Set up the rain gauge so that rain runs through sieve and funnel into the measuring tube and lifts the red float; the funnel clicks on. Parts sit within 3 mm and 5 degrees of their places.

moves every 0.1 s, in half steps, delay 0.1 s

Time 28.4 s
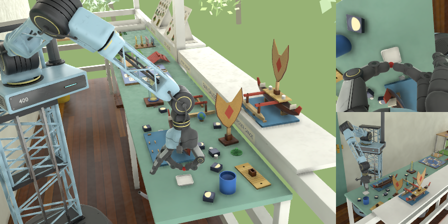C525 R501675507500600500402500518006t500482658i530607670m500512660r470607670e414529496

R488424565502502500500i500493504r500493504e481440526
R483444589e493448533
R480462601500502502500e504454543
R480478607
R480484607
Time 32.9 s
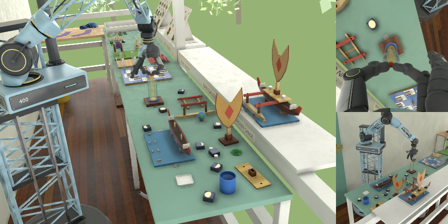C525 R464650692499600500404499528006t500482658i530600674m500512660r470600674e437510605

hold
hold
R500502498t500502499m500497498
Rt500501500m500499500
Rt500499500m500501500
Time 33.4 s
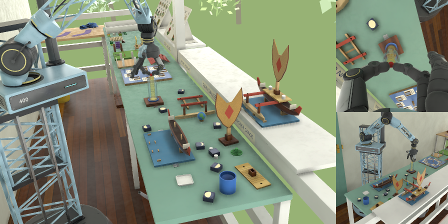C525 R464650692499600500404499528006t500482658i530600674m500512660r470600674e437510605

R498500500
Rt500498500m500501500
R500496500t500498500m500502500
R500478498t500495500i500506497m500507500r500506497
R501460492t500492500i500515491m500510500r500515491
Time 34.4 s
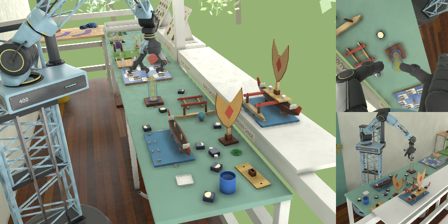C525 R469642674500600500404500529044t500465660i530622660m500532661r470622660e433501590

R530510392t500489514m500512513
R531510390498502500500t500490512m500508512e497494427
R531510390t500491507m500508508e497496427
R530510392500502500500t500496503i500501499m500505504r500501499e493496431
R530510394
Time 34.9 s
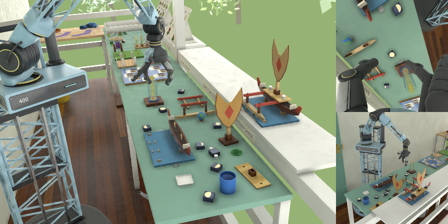C525 R478645645500600500405500530076t500449676i530623658m500548677r470623658e431499571

R530510392i500502498r500502498
R532510393498502500500t500500499
R534510393
R534510395500502500500
R534510395500502500500
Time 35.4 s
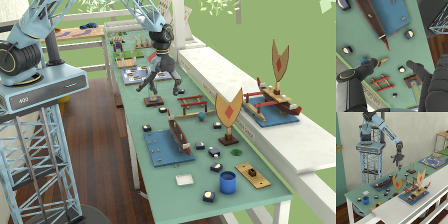C525 R487648616500600500405500531077t500449676i530623659m500549678r470623659e428500553

R534512395
R536510395500502500500
R536510395
R538510395498502500500
R538512397498502500500
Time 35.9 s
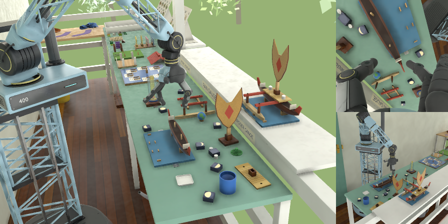C525 R497651587500600500405499532077t500449675i530623659m500549678r470623659e426505537

R540510397
R540510395500502500500
R540510395
R542512398498502498500
R544510398498502498500
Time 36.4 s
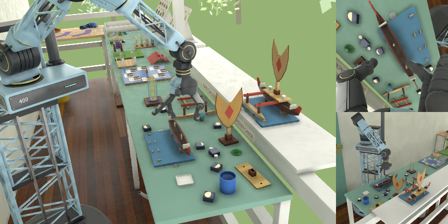C525 R508654559500600500406499534077t500449675i530623659m500549678r470623659e425513523

R544510398
R544510398500502500500
R544512400
R546512398498502498500
R546512398498502498500
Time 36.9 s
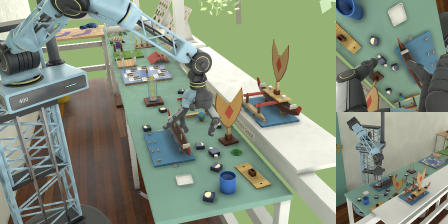C525 R520656532499600501406499535077t500449675i530623659m500549678r470623659e425524511

R546512398
R546516400498502498500
R546518402
R548520402498502500500
R545520408
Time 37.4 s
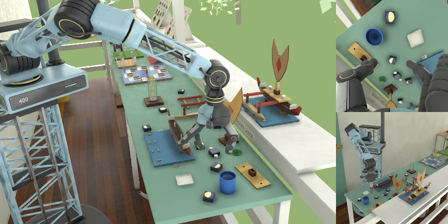C525 R532661504499600500407499536077t500449675i530623659m500549678r470623659e429540505

R540522419498502498500
R530522443
R517524466498502498500
R510518485
hold
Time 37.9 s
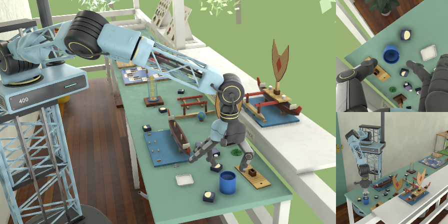C525 R539667490499600501407499538077t500449675i530623659m500549678r470623659e434553503

hold
hold
hold
hold
R498516500
R498534502e503526492
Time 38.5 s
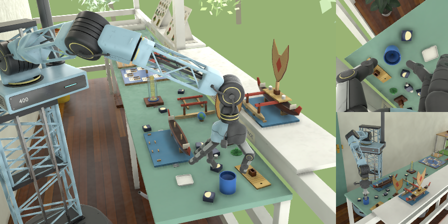C525 R539667490500600500407500538077t500449675i530623659m500549678r470623659e434553503

R498552502e505534492
R498556500
R498550502
R498540502
R498522500
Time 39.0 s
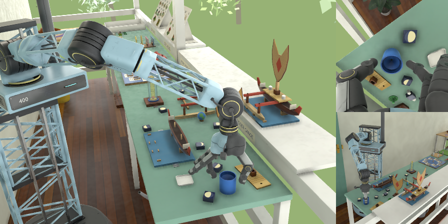C525 R539680491500600500407500538077t500449675i530623659m500549678r470623659e435561502

hold
hold
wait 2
Rt500504499i500502498m500496499r500502498
Rt500505497m500495497
R498500500t500506495m500495496
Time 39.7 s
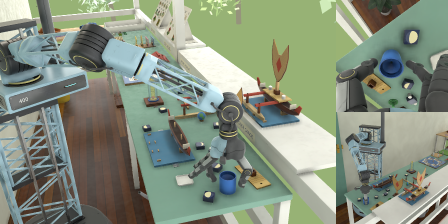C525 R539682491500600500407500538071t500451674i530622659m500546676r470622659e435562502

Rt500506493m500494493
Rt500505493m500495493
Rt500504492m500496492
Rt500503494m500496493
Rt500502496m500496493
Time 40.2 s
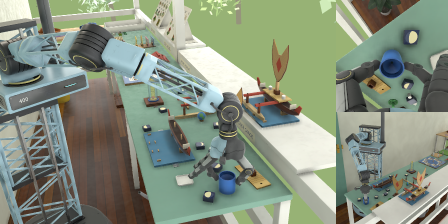C525 R539682491500600500407500538056t500459664i530622659m500538666r470622659e435562502

Rt500503502i500502498m500494500r500502498
Rt500510503i500499501m500482498r500499501
Rt500519500i500495504m500471493r500495504
Rt500522496i500492506m500469488r500492506
R500488500t500524492i500492506m500470484r500492506
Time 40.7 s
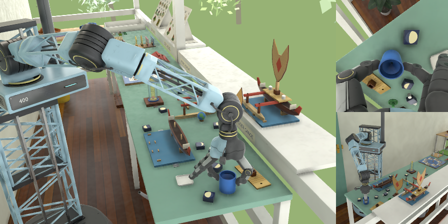C525 R539682491500600500407500538051t500460668i530617664m500534665r470617664e435562502

R500470500t500524488i500492506r500492506
R500444500500504500500i500492505m500471485r500492505
R498422504500514500500i500493505r500493505
R490420523500524500500
R479432554500532500500i500496502m500470487r500496502
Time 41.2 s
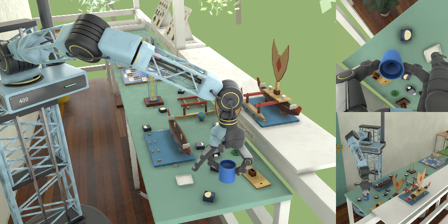C525 R538667492500600500412501547051t500461666i530607671m500535664r470607671e433550503

R470448581502536502500t500522491i500501499r500501499
R467462595502536502500i500502499r500502499
R464474601500536500500i500498501r500498501
R462480603500536500500i500497501r500497501
R462482605502536502500t500522491i500499500r500499500e494442542
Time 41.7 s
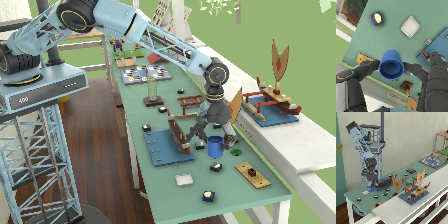C525 R529657517501600499432501574051t500461665i530603673m500535664r470603673e429528512

R462484603502536502500i500497501r500497501e496450542
R462488603502536502500i500495503r500495503
R462486603502536500500
R464486605502536500500i500496502m500470488r500496502
R462486603500536502500
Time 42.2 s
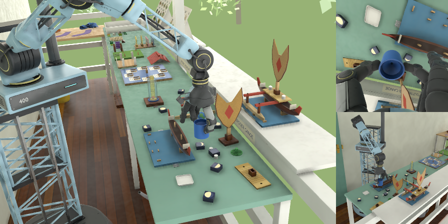C525 R519654545501600500461500592051t500461665i530599675m500535664r470599675e428514526

R462486603500536502500
R462486603502536500500
R462486603502536500500i500498500r500498500
R462486601500536502500
R462486603500534502500
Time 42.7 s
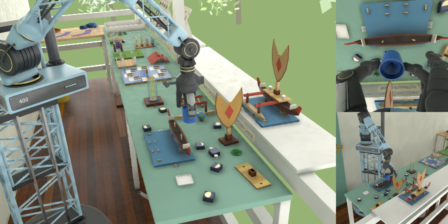C525 R509650573500600500495500600051t500461665i530595676m500535664r470595676e428503545

R462486605502536500500
R462486603502536500500
R462486603500536502500
R462486603500536502500
R464486605500536500500
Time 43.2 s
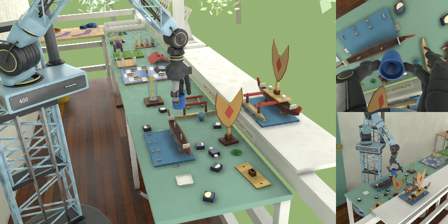C525 R498647601500600500529500596051t500461665i530595676m500535664r470595676e426495566

R462486601502536500500
R462486603502534500500
R462488603500534500500
R462486605500536500500
R462486603500536500500
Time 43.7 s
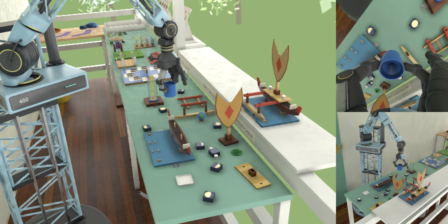C525 R488643629500600500559500581051t500461665i530595676m500535664r470595676e422490585

R462486601502536502500t500522490i500499501m500471489
R462486603502536500500
R462486605500536500500
R462486605500536500500
R462486603500536500500
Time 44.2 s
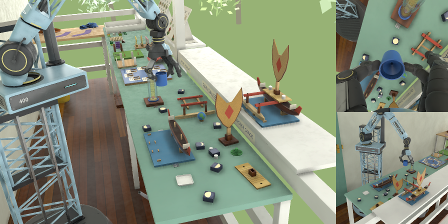C525 R478640657500600500583500556051t500462665i530594677m500536664r470595676e416488604

R462488601500536500500
R462488603500534500500
R462490599502534500500
R467490591502532500500
R473494574500526500500
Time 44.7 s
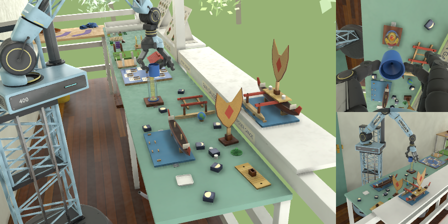C525 R468637684500600500597500526051t500462665i530594677m500536664r470595676e410490621

R481500554500520498500
R487504533500512498500
R495502514502506500500
R498500502
hold
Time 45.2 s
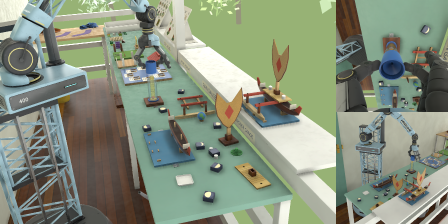C525 R465637692500600500599500516051t500462665i530594677m500536664r470595676e409491627

hold
hold
R498514498498500498500t500525489m500467487
R498528498t500525488m500466486
R496536502498500498500
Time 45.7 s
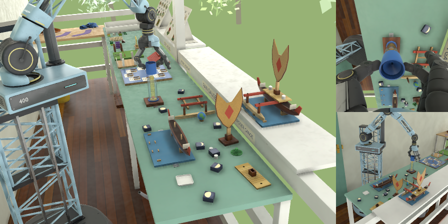C525 R465641692501600500599499516051t500462664i530594677m500536664r470595676e409492628

R498532500t500525488
R498526498
R498522500
R500522500
R500520500
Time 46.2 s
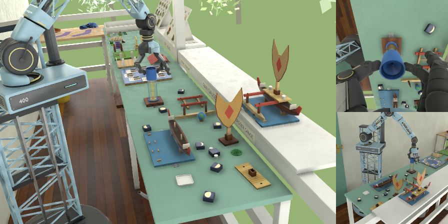C525 R465648692501600499599499516050t500462664i530594677m500536664r470595676e411496631

R498520500
R498528498
R500534498t500523492m500464482r500499501
R500538498
R500536500t500522495m500464485
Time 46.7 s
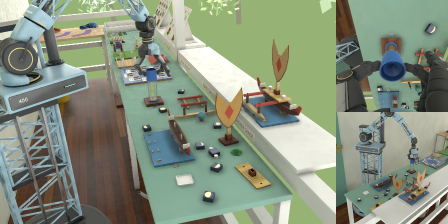C525 R465650692502600500599498516050t500463661i530594677m500536660r470595676e412497632

R500532500
R498524500
R498514500
R498508500
R498502500
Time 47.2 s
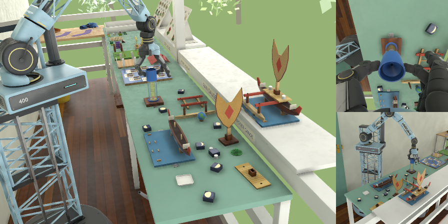C525 R465650692501600500599499516050t500462662i530594677m500535660r470594677e412497632

R498502500
hold
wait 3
R500506500t500519494i500499500m500469488r500499500
R500504500t500515496i500497501m500475492r500497501
R500500500t500510498i500495502m500481495r500495502
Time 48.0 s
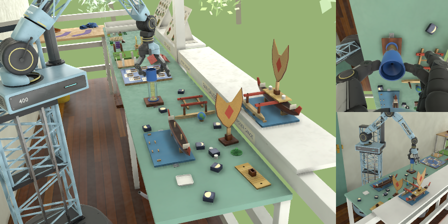C525 R465649692501600499599499516051t500462664i530593677m500536662r470593677e412496631

R500496500t500506499m500487497
R498494500t500503499i500499500m500491498r500499500
R498492500t500502499i500502499m500493498r500502499
Rt500502499i500505498m500494498r500505498
R498494500t500501499i500508497m500495498r500508497
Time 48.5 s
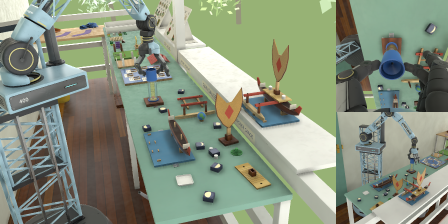C525 R465648692501600499599499516054t500460666i530591678m500537664r470591678e412496631

Ri500510495m500495499r500510495
Rt500501500i500511494m500496499r500511494
Rt500501500i500511494r500511494
Ri500510495r500510495
Ri500508495m500496499r500508495
